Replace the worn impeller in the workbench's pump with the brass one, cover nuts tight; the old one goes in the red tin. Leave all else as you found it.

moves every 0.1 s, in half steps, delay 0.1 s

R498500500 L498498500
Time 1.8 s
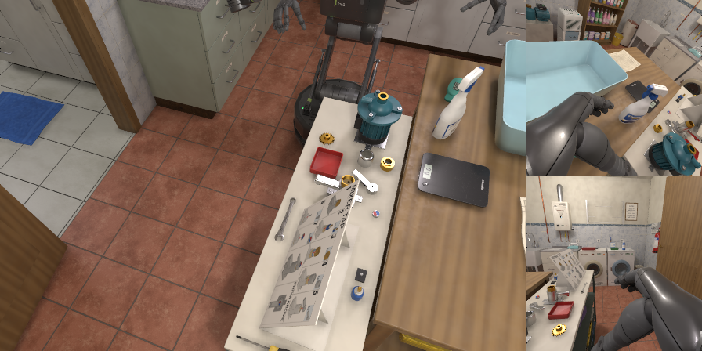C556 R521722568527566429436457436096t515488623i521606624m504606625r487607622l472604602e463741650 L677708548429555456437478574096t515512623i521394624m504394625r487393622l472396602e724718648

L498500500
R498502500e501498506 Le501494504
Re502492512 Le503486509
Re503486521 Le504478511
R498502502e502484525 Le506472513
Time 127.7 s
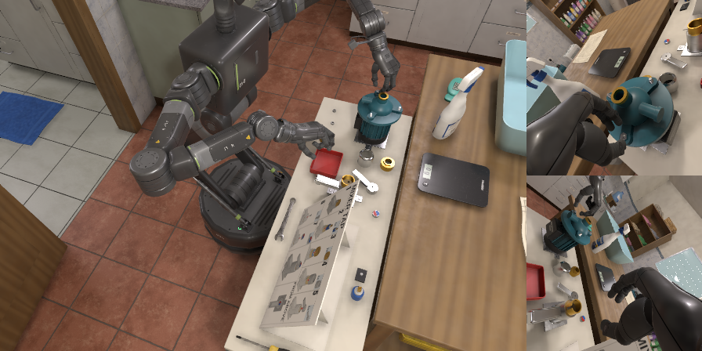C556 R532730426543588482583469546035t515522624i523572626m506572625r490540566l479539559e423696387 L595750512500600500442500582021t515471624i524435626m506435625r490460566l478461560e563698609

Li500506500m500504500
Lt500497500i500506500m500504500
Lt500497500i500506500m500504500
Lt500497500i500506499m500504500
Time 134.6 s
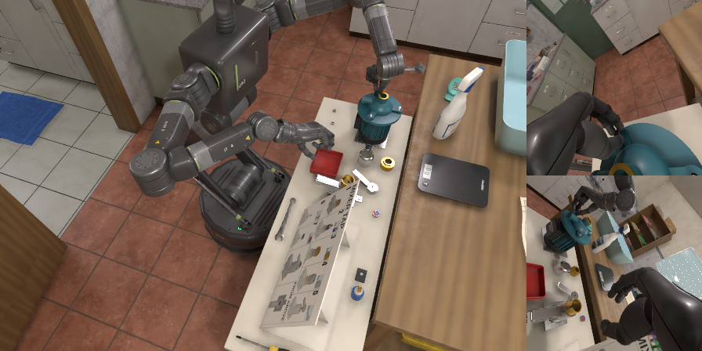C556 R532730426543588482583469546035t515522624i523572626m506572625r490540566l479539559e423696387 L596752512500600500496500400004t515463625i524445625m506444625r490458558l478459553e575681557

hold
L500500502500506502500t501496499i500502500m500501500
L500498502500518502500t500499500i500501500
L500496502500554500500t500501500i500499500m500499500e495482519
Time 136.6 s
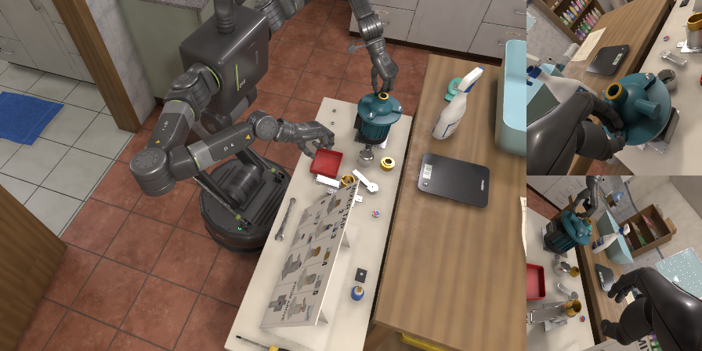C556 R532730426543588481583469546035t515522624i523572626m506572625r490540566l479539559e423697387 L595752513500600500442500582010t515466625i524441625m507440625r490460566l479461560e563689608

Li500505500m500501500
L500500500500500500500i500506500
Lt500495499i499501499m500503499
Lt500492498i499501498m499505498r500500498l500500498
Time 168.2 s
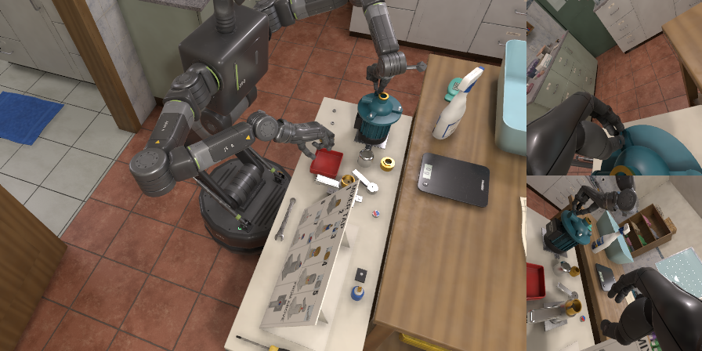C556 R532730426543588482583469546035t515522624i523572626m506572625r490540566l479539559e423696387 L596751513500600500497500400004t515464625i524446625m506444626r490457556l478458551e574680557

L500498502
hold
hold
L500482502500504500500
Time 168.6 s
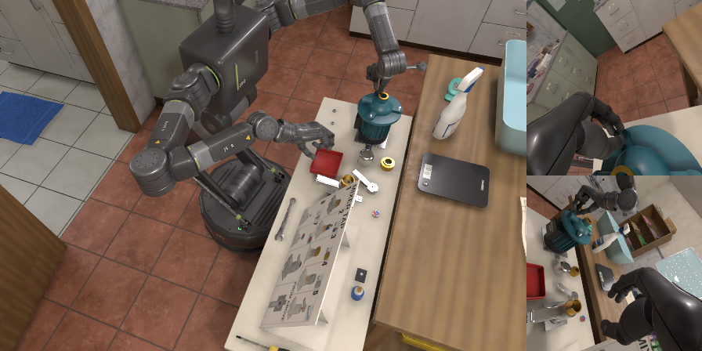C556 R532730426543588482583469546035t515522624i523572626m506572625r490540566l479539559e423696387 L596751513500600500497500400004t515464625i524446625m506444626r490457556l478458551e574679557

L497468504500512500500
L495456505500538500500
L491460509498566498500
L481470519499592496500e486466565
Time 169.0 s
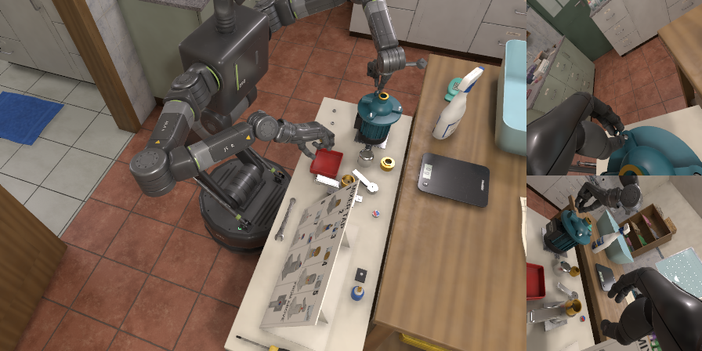C556 R532730426543588482583469546035t515522624i523572626m506572625r490540566l479539559e423696387 L596747513500600500488500401004t515464625i524446625m506444626r490457556l478458551e574677559

L469484531499606492500t501488496e484474589
L459494540502612490500t501486495i499506497m500506497e481484608
L455500543502612488500t501485495i498507497e478502624
L453500543504612488500e472520637
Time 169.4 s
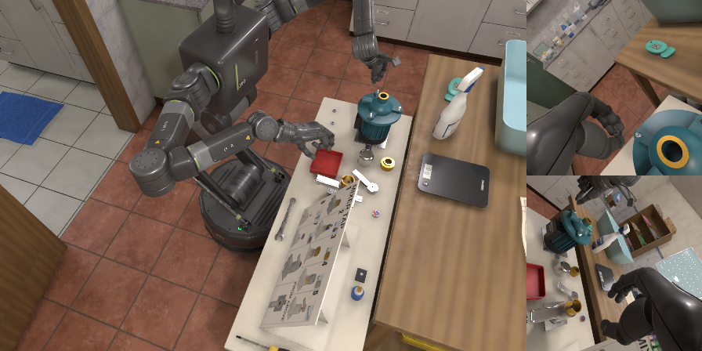C556 R532730426543588482583469546035t515522624i523572626m506572625r490540566l479539559e423696387 L591743517504600499431502428004t515463624i524445625m506444626r490457556l478458551e571672574

L453502543504612490500i498507498m500507497e464556652
L457500540508610503500e453578659
L461502538511606518500
L471508532509594520500
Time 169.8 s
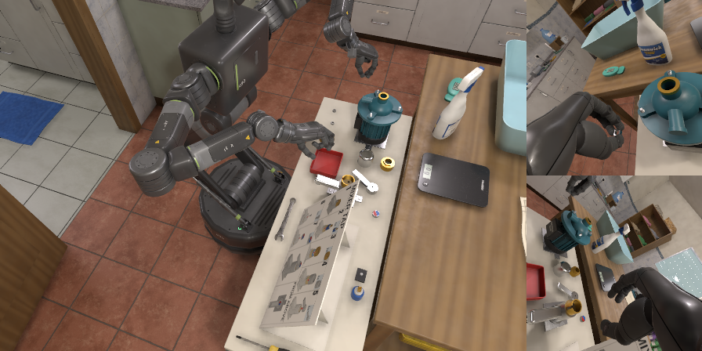C556 R532730426543588482583469546035t515522624i523572626m506572625r490540566l479539559e423696387 L582743525507600497401507492003t515462624i524444626m506444626r490457556l478458551e564680601

L476518525502582512500t501488496m500506497
L481526519497572508500t502487495m500507496
L481530519495568505500t501488496m500506497
L485562516494558499500t502487496i498508497
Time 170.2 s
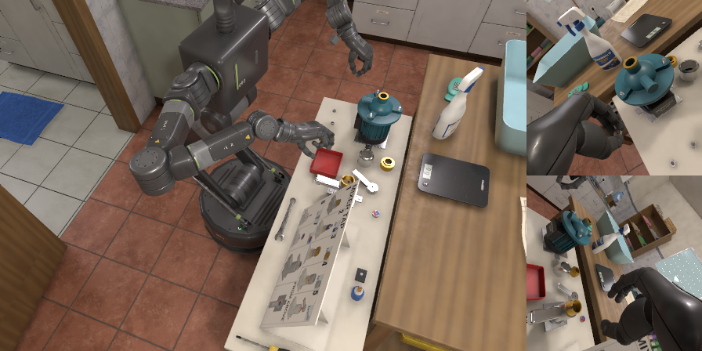C556 R532730427543588482583469546035t515522624i523572626m506572625r490540566l479539559e423696387 L577746530496600499411497546003t515462624i524444626m506444625r490457556l478458551e552696621

L490602511493548491500t501487495m500506497
L493632505498536486500
L496640501503528484500
L498628500505524493500
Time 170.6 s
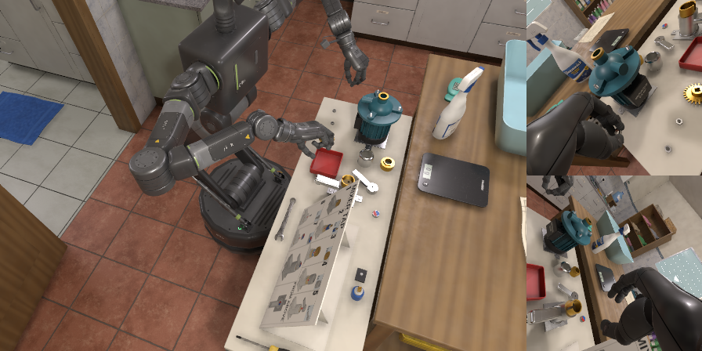C556 R532730427543588481583469546035t515522624i523572626m506572625r490540566l479539559e423696387 L575763532499600497431502573003t515462624i524445626m506444625r490457556l478458551e544707629

L498612498504522501500e533498473
L500582498503516505500
L500560498501510504500
L500542498t502489496i498507497
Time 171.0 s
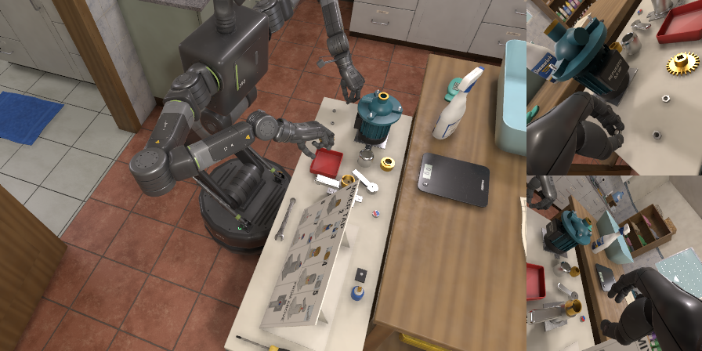C556 R532730427543588481583469546035t515522624i523572626m506572625r490540566l479539559e423697387 L575785532501600500442501582003t515462624i524445626m506444625r490457556l478458551e549707625

L500536500t501491497i498505498m500505498
L500524500
Lt501492497i499505498m500504498e498510498
Re500500498 Lt500497499i500502499m500502499e493516505
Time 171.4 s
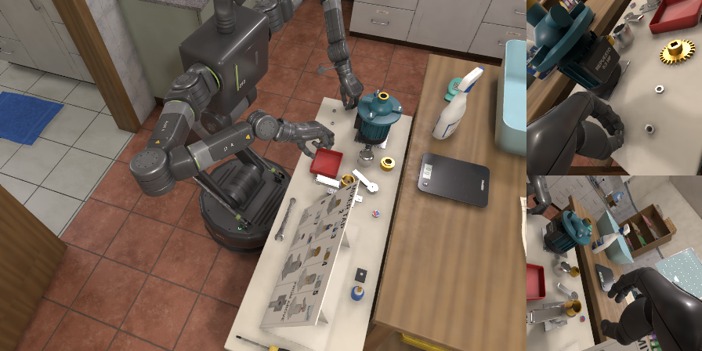C556 R532730427543588481583469546035t515522624i523572626m506572625r490540566l479539559e423697387 L575792532500600500444500583003t515462624i524444626m506444625r490457556l478458551e552707622

Lt500501500i501500500m500500499
Lt500501500i500499500m500499500
Lt500501500i499498500m500498500
Lt500502500i499498500m500498500
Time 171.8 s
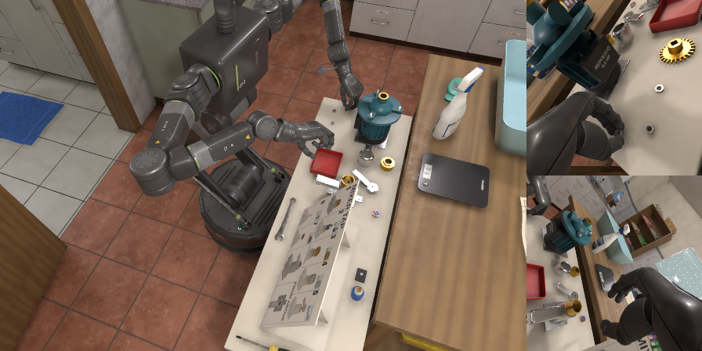C556 R532730427543588481583469546035t515522624i523572626m506572625r490540566l479539559e423697387 L575792532500600500444500583006t515464624i525443626m505443625r490457556l478458551e552708622

Lt500504500i500495500m500495500
Lt500507500i500492500m500493500r500500503l500501501
Lt501505500i500494500m501495500r500503506l500502505
Lr500501504
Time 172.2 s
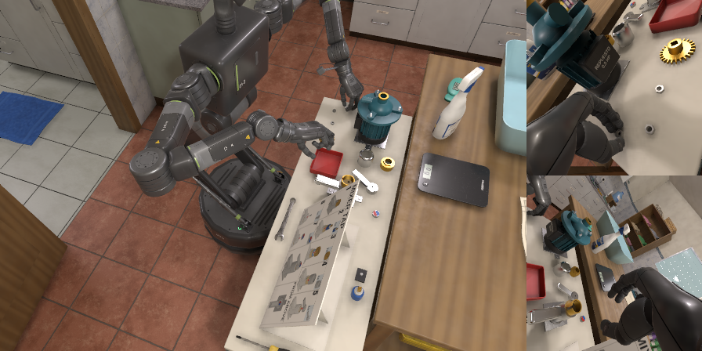C556 R532730427543588481583469546035t515522624i523572626m506572625r490540566l479539559e423697387 L575792532500600500444500583016t514468624i524438626m505437625r490457557l478459551e552708622

Lr500503504
Li500501500r500502503l501501503
Lr500501503l501501503
Lr500500502
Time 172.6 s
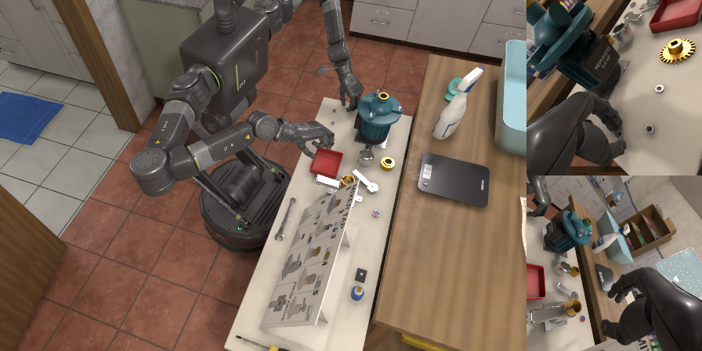C556 R532730427543588481583469546035t515522624i523572626m506572625r490540566l479539559e423697387 L575792532500600500444500583021t515471624i524435626m506435625r490461563l478461556e552708622

Ll500500502
Lr500499501
Lr500499501
hold
L500500498
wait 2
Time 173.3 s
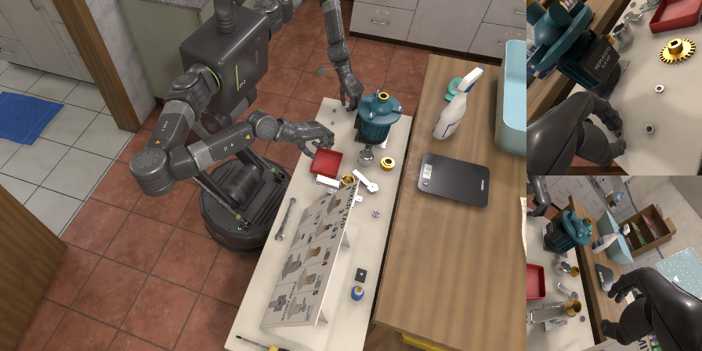C556 R532730427543588481583469546035t515522624i523572626m506572625r490540566l479539559e423697387 L575792532500600500444500583021t515471624i524436626m506435625r490460566l478461559e552708622

hold
L500466498
L500430498500498500500t500503500i500497500m500497500
L498390500499488496500t500509500i500491500m500492500
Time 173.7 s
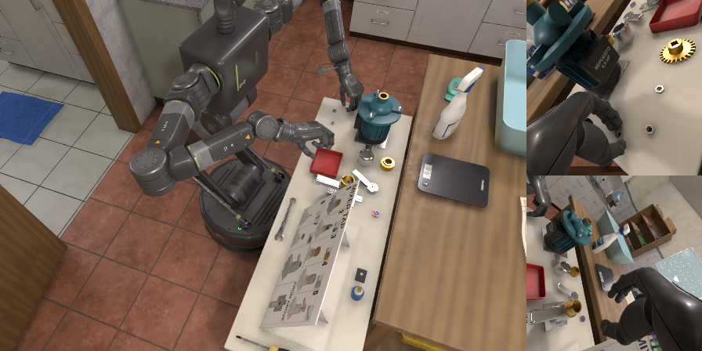C556 R532730427543588481583469546035t515522624i523572626m506572625r490540566l479539559e423697387 L575791532500600500444500583021t515471624i524436626m506435625r490460566l478461559e551708623

L498370502497478493500t500514500i500486500m500487500
L500358500496474499500t500512500i500488500m500488500
L502358498496478510500
L505360493498478510500
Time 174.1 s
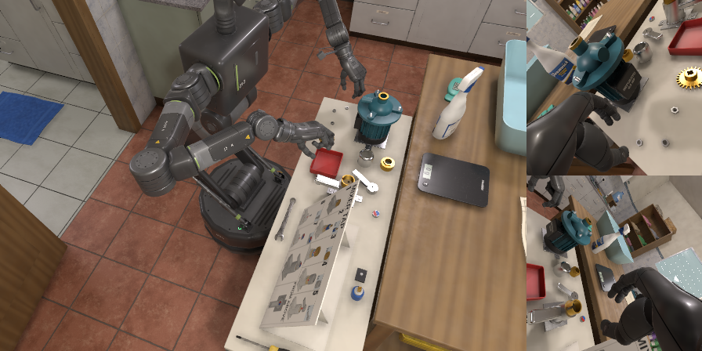C556 R532730427543588481583469546035t515522624i523572626m506572625r490540566l479539559e423697387 L575768532503600498435503576046t515484624i524423626m506423625r490460566l478461559e544708628

L509364481500476502500
L524382451496476487500
L539406421492480474500
L552440403491478478500
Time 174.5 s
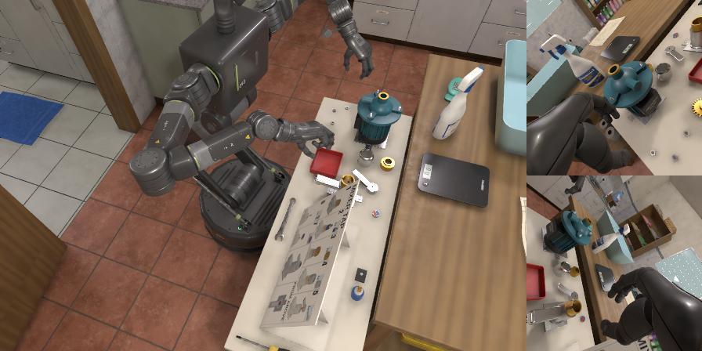C556 R532730427543588481583469546035t515522624i523572626m506572625r490540566l479539559e423697387 L577743529502600496424504565051t515486624i524420626m506420625r490460566l478461559e549703625

L559464398496476489500e586446392
L562486403501470506500e577444383
L561498410506468515500
L552506425507466519500
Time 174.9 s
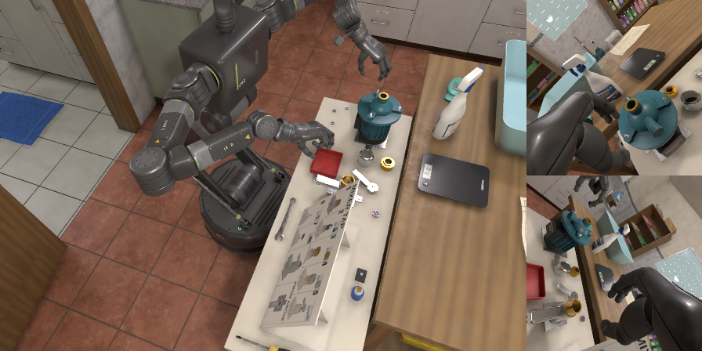C556 R532729426543588481583469546035t515522624i523572626m506572625r490540566l479539559e423696387 L588734511511599495416512552052t515486624i524420626m506420625r490460566l478461559e565693606

L542506440507472517500
L526504466504482511500
L510500487
hold
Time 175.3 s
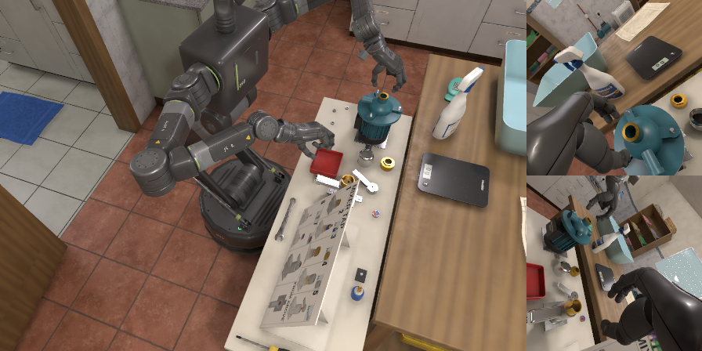C556 R532730426543588482583469546035t515522624i523572626m506572625r490540566l479539559e423696387 L596736499500600500407500536052t515486624i524420626m506420625r490460566l478461559e572689588

hold
hold
hold
L497518491
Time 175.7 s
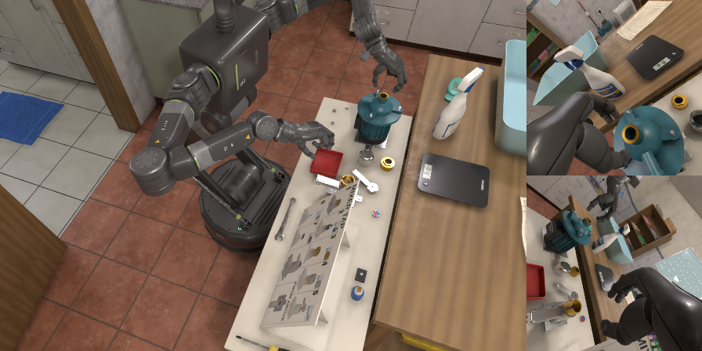C556 R532730426543588481583469546035t515522624i523572626m506572625r490540566l479539559e423696387 L596736499500600500407500536052t515486624i524420626m506420625r490460566l478461559e573689588

L494536485
L494546485
L497538491
L498534498
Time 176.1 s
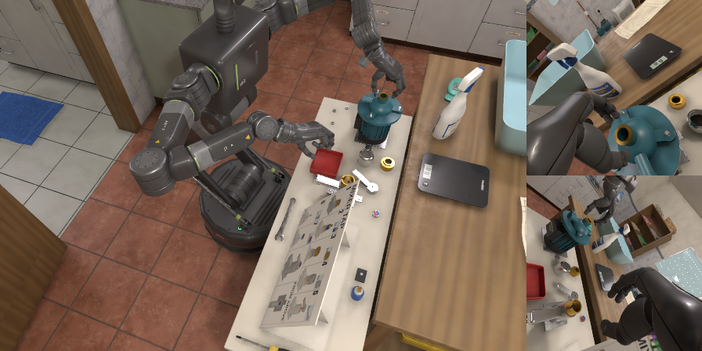C556 R532730426543588482583469546035t515522624i523572626m506572625r490540566l479539559e423696387 L596741497500600500407500536052t515486624i524420626m506420625r490460566l478461559e574691585

L498528500
L498518502
L498506502t500496500i500503500m500503500
Lt500494500i500506500m500505500
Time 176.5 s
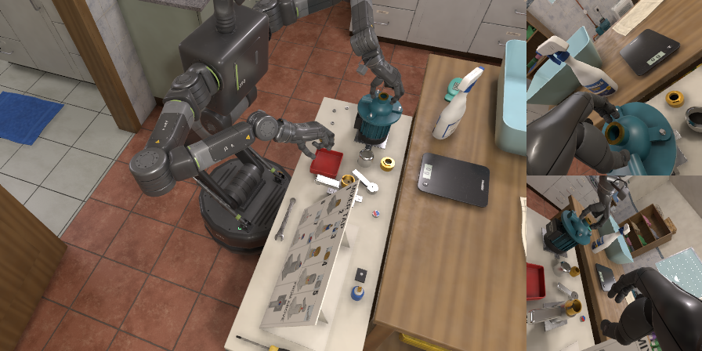C556 R532730426543588482583469546035t515522624i523572626m506572625r490540566l479539559e423696387 L596747496500600500407500536052t515486624i524420626m506420625r490460566l478461559e574693585

Lm500505500
Lt500496500i500506500m500505500
Lt500497500i500506500m500505500
Lt500497500i500507500m500505500
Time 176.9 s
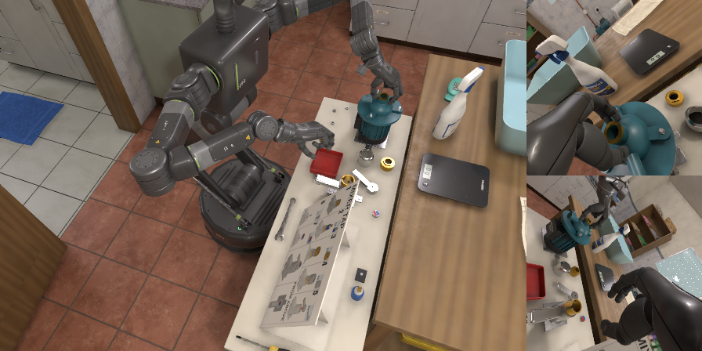C556 R532730426543588482583469546035t515522624i523572626m506572625r490540566l479539559e423696387 L595747496500600500407500536040t515481624i524427626m506425625r490460566l478461559e574693585

Lt500497500i499507499m500505500
Lt500496500i499507499m500505500
Lt500496500i500501500m500505500
Lt500501500m500505500
